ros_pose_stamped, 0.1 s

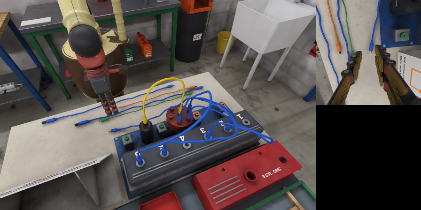R 529 235 156, 0 1 -100, 94 34 0, 30. Base. Camera 949 444 659, -65 -3 -76, -2 100 -2
pose: {position: {x: 0.5293, y: 0.2354, z: 0.1562}, orientation: {x: -0.577, y: -0.817, z: -0.004, w: 0.004}}
gripper: {position: 0.0297}
base: {forward: 0.0000, left: 0.0000, turn_left: 0.000}

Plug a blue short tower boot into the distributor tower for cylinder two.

pose: {position: {x: 0.5464, y: 0.2275, z: 0.1112}, orientation: {x: -0.639, y: -0.769, z: -0.005, w: -0.001}}
base: {forward: 0.0002, left: 0.0000, turn_left: 0.000}
